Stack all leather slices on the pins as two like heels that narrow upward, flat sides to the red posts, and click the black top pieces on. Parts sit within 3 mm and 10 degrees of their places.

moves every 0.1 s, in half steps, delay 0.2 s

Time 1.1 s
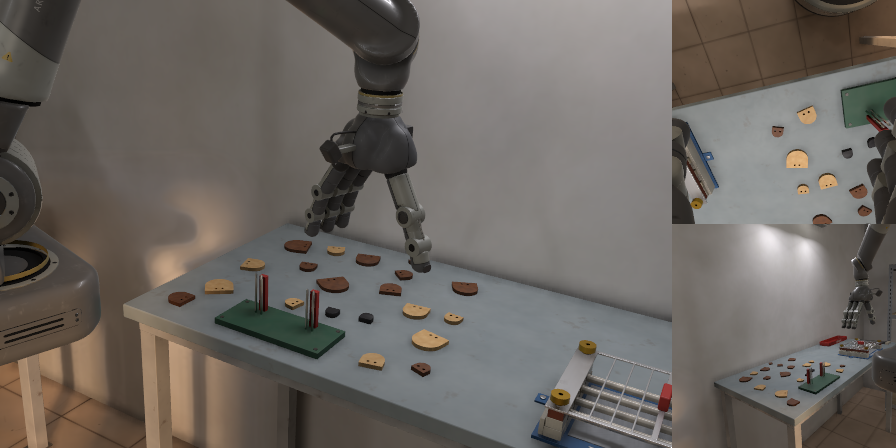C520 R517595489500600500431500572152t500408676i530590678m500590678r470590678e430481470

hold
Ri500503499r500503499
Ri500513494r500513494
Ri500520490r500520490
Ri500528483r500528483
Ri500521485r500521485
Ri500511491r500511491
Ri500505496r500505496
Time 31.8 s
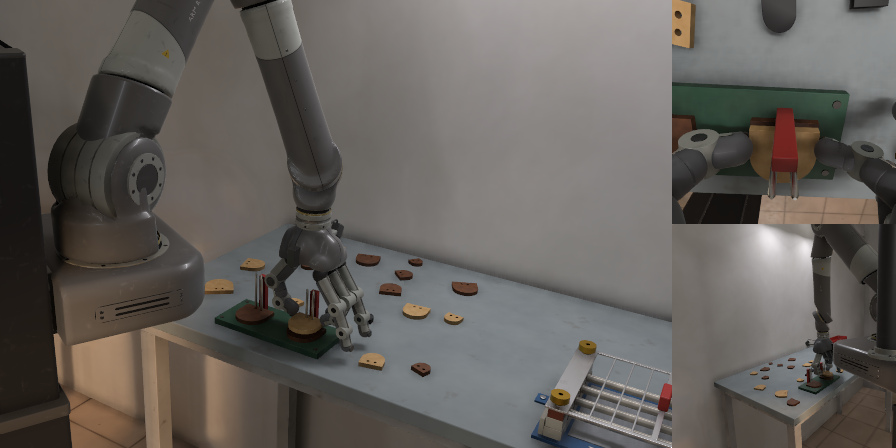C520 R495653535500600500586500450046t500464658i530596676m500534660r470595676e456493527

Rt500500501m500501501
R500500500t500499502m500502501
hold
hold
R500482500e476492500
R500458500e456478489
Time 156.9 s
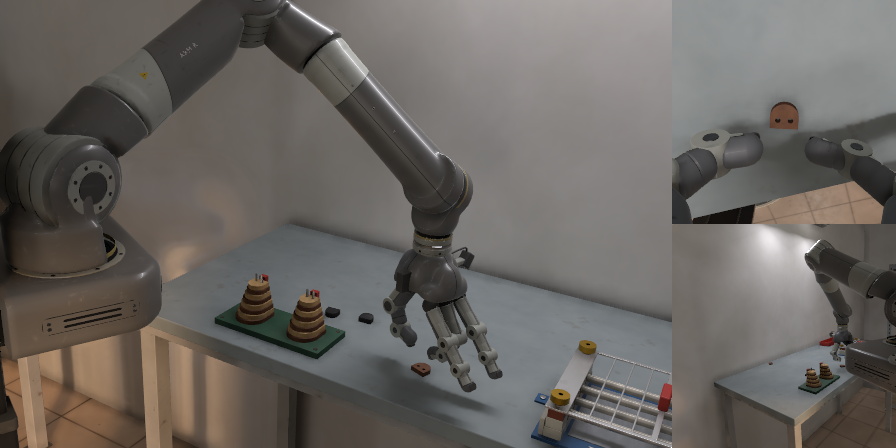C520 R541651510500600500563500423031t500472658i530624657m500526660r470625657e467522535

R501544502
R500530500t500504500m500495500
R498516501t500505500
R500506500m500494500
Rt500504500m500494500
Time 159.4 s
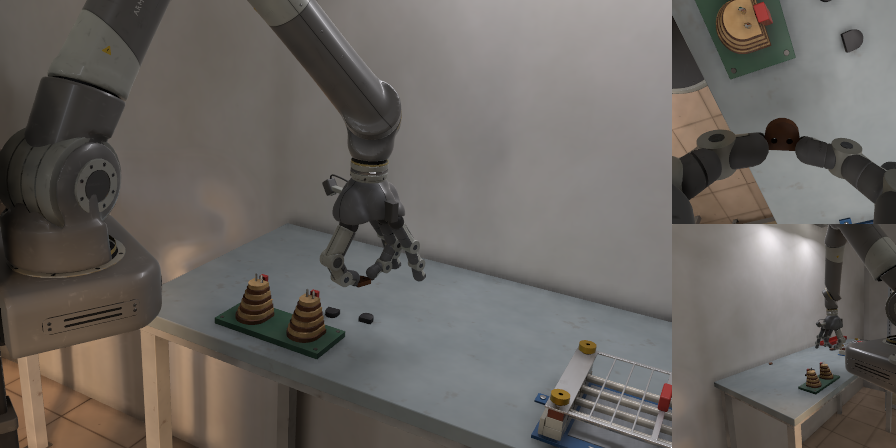C520 R514627525501600500571499570020t500476658i530599674m500519660r470599674e444489512

R423500544500398500500r500498501e476482475
R423506544501398502500
R425510542499400503500
R425514542498400501500
R420522546500404500500
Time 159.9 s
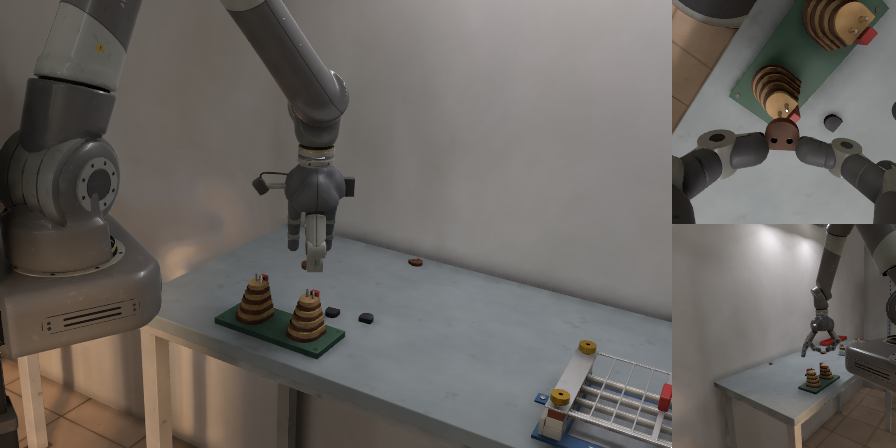C520 R493626537501600500481500598020t500476659i530596676m500519660r470596676e436483504

R420530546501414502500
R439536535501444502500
R462534522501474502500
R480520509501492502500
R492506503
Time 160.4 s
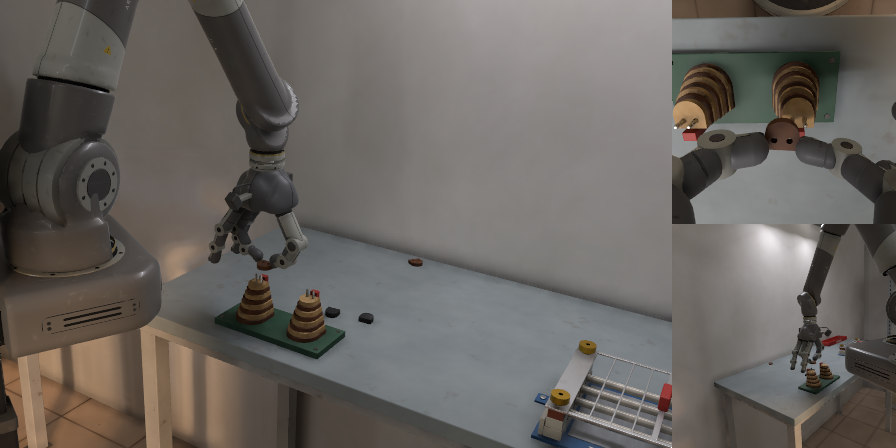C520 R473633549501600499415501553020t500476659i530595676m500519660r470595676e434484506

hold
hold
hold
hold
R503500501
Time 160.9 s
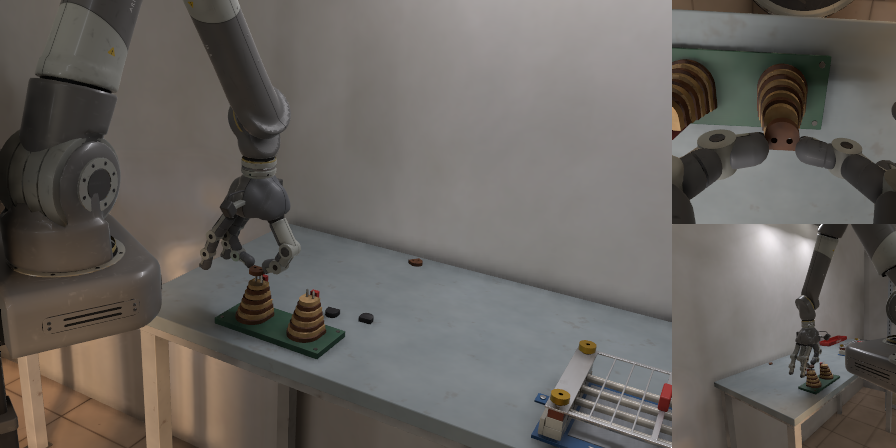C520 R470636550500600500414500550020t500476659i530595676m500519660r470595676e435485508

R506502501
hold
R500502500
R499504498
R500504500
R500506500
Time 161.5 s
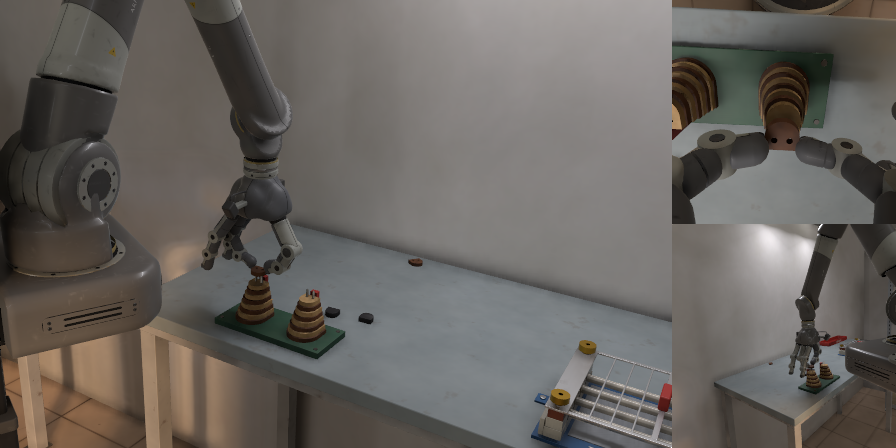C520 R471636551500600500414500550020t500476659i530595676m500519660r470595676e435485509

R500510500
R500512500
R500512500
R500510500
R500510500t500510494m500485492
